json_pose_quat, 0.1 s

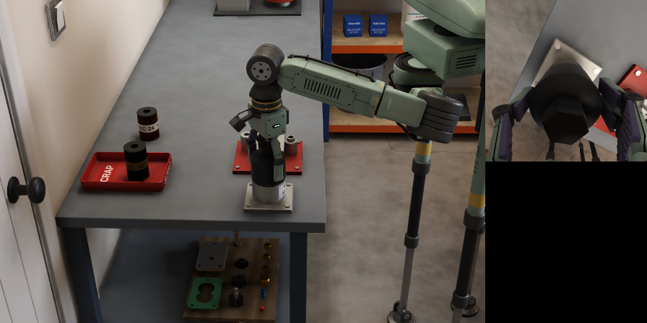R 680 139 95, 0 0 -100, 15 -99 0, 86. Base. Camera 1103 1391 916, -24 -82 -52, -95 30 -4
{"arm": {"position": [0.680, 0.139, 0.095], "rotation": [0.000, 0.997, 0.077, 0.000], "gripper": 0.086}, "base": [0.000, 0.000, 0.000]}

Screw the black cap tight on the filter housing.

{"arm": {"position": [0.679, 0.139, 0.095], "rotation": [0.001, 0.953, 0.303, 0.000]}}
